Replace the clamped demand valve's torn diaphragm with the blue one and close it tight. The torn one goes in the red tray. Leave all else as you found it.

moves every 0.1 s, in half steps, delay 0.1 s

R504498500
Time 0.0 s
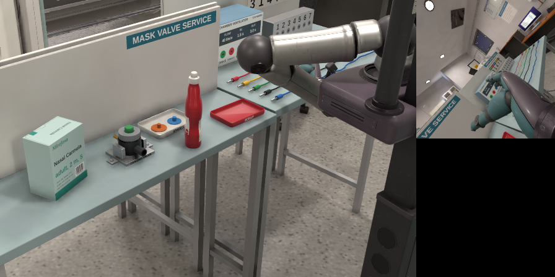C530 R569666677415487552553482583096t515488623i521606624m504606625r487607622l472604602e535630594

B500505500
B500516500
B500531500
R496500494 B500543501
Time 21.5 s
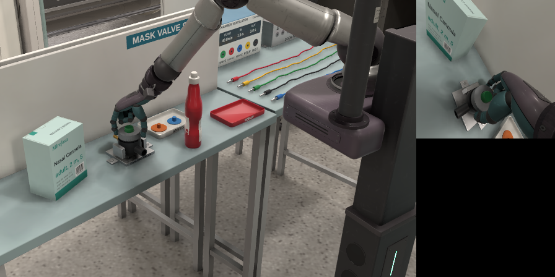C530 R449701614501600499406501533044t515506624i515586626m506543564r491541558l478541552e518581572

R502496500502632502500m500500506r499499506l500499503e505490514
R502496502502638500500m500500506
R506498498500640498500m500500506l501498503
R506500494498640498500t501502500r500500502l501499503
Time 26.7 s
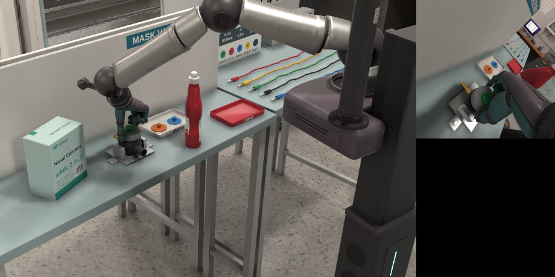C530 R449700615499600500552500585042t515506624i515584626m506543573r490540565l479539559e511603579

R504498496500492500500t500508500i501494500m500501500l500501500
R504498498500448500500t501516500i502486499m500500497r500500497l501500498e509448485
R502498498500414500500t501524498i502478497l501500497
R502498500500388500500t501521498m500500497r500500497l501500497
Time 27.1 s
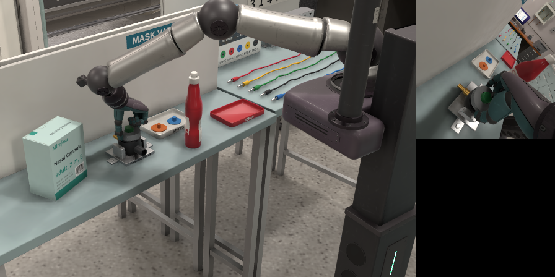C530 R449701615500600500546500589039t516509624i515582626m506543573r490541564l479539559e512597577

R504496500500372500500t501522497i502477496m500500497r500500497l501500497
R504496500500364500500m500500497r500500497
R504496498500362500500t500523497m500500497r500500497l500500498e530428498
R504496498500360502500m500500497r500500497l500500498
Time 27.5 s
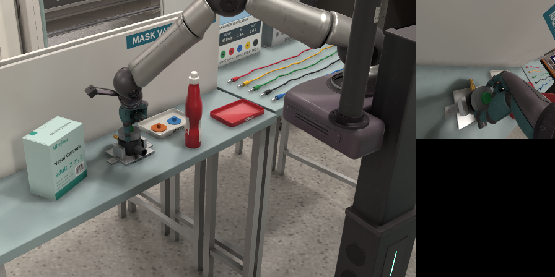C530 R449701615500600500476500597038t516509624i515581625m506543569r490540561l480539555e517582575

R504498496500360502500
R506498496498360500500i502479497m500500497r500501497l500501498e502498480
R508498497500362500500e492516497
R508496499500368500500e488524527
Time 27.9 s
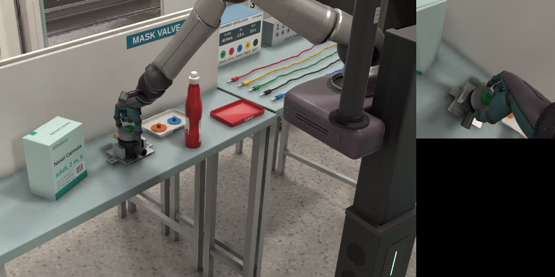C530 R448701614500600500413500550038t516509624i515581625m506543565r490541558l479540553e519579573

R506496500500376502500m500501498r500501499l500501499e486528551
R506498502498398502500
R506498502498426500500t500517498i502482497
R506498502500468500500t500506500i501493500m500500501
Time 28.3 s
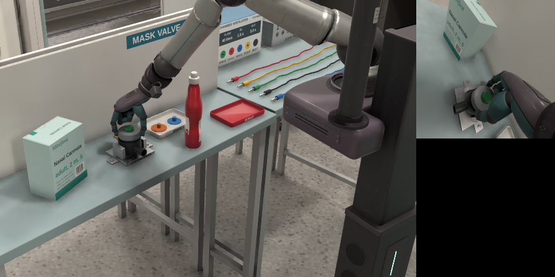C530 R449700614500600500401500485038t516510624i515582626m506544563r490542557l478541552e517583581

R504498502500508500500t500499500i500501500m500499501r500499500l500499501
R502498502500552500500t500496500i500502500m500499501
R500498502500588500500t501495500i500502500
R500498502500614500500
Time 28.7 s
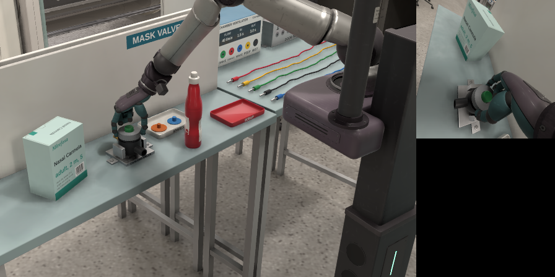C530 R449700614500600500400500492041t515509624i515586626m506544564r490541557l478540552e518581578

R502498500500630500500t500498500
R502498502502638502500m500500504r500500503l501500502
R502496502502640502500t499500500m500500506r500499504
R504498500502640500500m500500506r500499507l501499505
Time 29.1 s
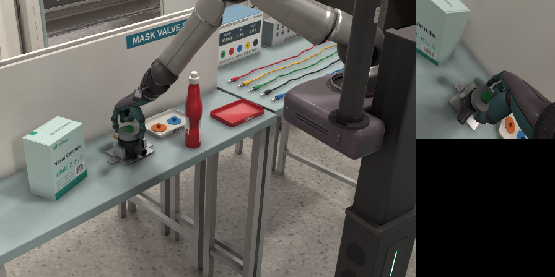C530 R449700615500600499420500560044t516506624i515587626m506543566r490541558l478540553e519579573

R506498496500642498500t500501500m500500505e480544504
R506500494500642498500r499501503l500500504
R506498494500642498500m500500502r500501501
R506500494498636498500r500500501l500500501
